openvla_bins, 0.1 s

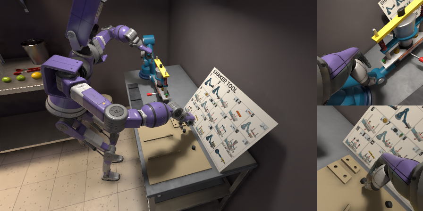R 162 126 976, 1 75 66, 87 -33 36, 19, tips 15 23 125, 15 71 126, 6 43 74, -10 40 66. L -83 -331 1223, 1 76 65, -100 6 -5, 22, tips 15 -21 124, 15 -72 126, 6 -43 74, -10 -40 66. Base. Camera 796, -1 -76 -65

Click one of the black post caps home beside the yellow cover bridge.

128 131 130 128 128 128 50 128 128 128 128 128 128 128 128 128 128 128 128 128 128 128 128 128 128 59 128 128 128 128 128 128 128 128 128 128 128 128 128 128 128
